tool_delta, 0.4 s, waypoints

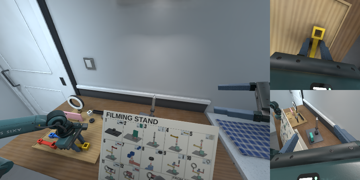R 288 180 242, -67 37 64, 61 -21 77, 110. L -293 507 252, 16 99 -1, -10 1 -99, 32. Base. Camera 531, 0 53 85, 100 0 0

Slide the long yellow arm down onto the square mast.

L500500500500500500468 B500500500
